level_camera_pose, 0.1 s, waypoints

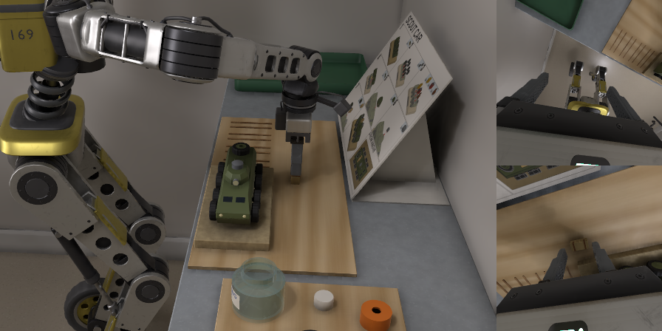R 106 612 1087, 0 100 0, -8 0 -100, 48. L -112 321 1489, 0 100 0, 16 0 -99, 110. Base. Camera 662, 1 50 87, 100 -1 0
R526653522500600500492500400048 L472580622500600500516500401110 B500500500

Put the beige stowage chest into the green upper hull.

R526656521
